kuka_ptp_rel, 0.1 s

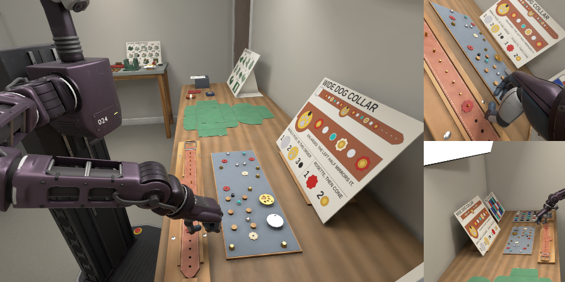R joints 100 61 -119 101 94 -32 -5, 515 -221 923, -1 0 -100, 76 65 0, 7, tips 15 26 90, 15 53 91, 5 36 62, -8 34 55, -18 33 50. Torso joints 669. Camera 642 -545 1339, -26 84 -48, 96 28 -4

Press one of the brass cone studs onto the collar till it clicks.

PTP_REL {A1 -1.23, A2 -1.76, A3 0.77, A4 -3.41, A5 0.80, A6 0.43, A7 0.35}
GRIP(5.7)
SET_index({index_x 0.2, index_y 0.7, index_z 1.1})
SET_ring({ring_x 0.1, ring_y 0.2, ring_z 1.6})
